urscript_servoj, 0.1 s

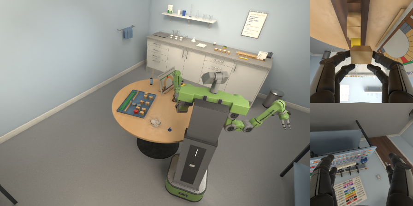R joints 70 9 65 79 128 138 67, 267 -711 343, 24 -66 -71, 94 -3 34, 126, tips 18 -74 147, 18 74 147, -18 74 147, -18 -74 147. L joints 22 27 51 47 56 -109 -82, 722 360 243, 63 -13 -77, 20 98 0, 41, tips 18 28 147, 18 -29 147, -18 -23 146, -18 23 146. Torso joints 609. Base. Camera -1178 128 1332, 76 22 -61, 31 -95 6
servoj([1.2280, 0.1509, 1.1430, 1.3714, 2.2333, 2.4064, 1.1659]) # right
rq_move(0) # right
set_thumb([0.018, -0.074, 0.147]) # right
set_index([0.018, 0.074, 0.147]) # right
set_middle([-0.018, 0.074, 0.147]) # right
set_ring([-0.018, -0.074, 0.147]) # right
servoj([0.3837, 0.4721, 0.8815, 0.8194, 0.9705, -1.8983, -1.4357]) # left
rq_move(172) # left
set_thumb([0.018, 0.028, 0.147]) # left
set_index([0.018, -0.029, 0.147]) # left
set_middle([-0.018, -0.023, 0.146]) # left
set_ring([-0.018, 0.023, 0.146]) # left
set_torso([0.609])
set_base([0.000, 0.000, 0.0000])

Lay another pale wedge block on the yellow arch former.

servoj([0.3663, 0.4067, 0.8440, 0.8979, 0.9259, -1.7491, -1.4967]) # left
rq_move(202) # left
set_thumb([0.018, 0.025, 0.146]) # left
set_index([0.018, -0.024, 0.146]) # left
set_middle([-0.018, -0.026, 0.146]) # left
set_ring([-0.018, 0.025, 0.146]) # left
set_base([0.000, 0.000, -0.0003])
